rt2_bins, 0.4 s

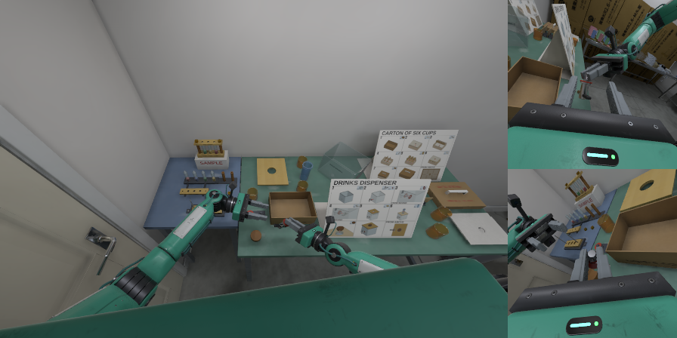R 446 -202 168, 77 56 -30, 38 -78 -50, 14. L 480 -102 209, -31 -94 -11, -93 28 24, 50. Base. Camera 133 -13 897, 64 -8 -76, -13 -99 0

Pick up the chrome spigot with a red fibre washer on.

0 136 124 151 175 150 115 255 131 126 133 124 129 126 138 128 128 128
